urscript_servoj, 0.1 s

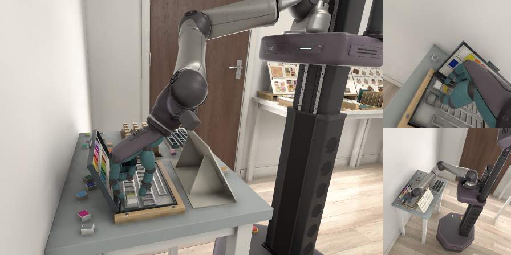R joints 31 106 67 82 34 -59 -90, 636 81 33, 0 0 -100, 97 -23 0, 14, tips 15 27 125, 15 68 126, 6 44 73, -10 41 65, -21 39 59. Torso joints 849. Base. Camera 774 505 300, -52 -81 -28, -85 53 5
servoj([0.5486, 1.8586, 1.1660, 1.4297, 0.5880, -1.0290, -1.5634])
rq_move(217)
set_thumb([0.015, 0.027, 0.125])
set_index([0.015, 0.068, 0.126])
set_middle([0.006, 0.044, 0.073])
set_ring([-0.010, 0.041, 0.065])
set_little([-0.021, 0.039, 0.059])
set_torso([0.849])
set_base([0.000, 0.000, 0.0000])

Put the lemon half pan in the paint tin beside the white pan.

servoj([0.5602, 1.8536, 1.1834, 1.4468, 0.5941, -1.0445, -1.5801])
rq_move(220)
set_thumb([0.015, 0.026, 0.125])
set_index([0.015, 0.066, 0.125])
set_middle([0.006, 0.044, 0.074])
set_ring([-0.010, 0.040, 0.065])
set_torso([0.850])
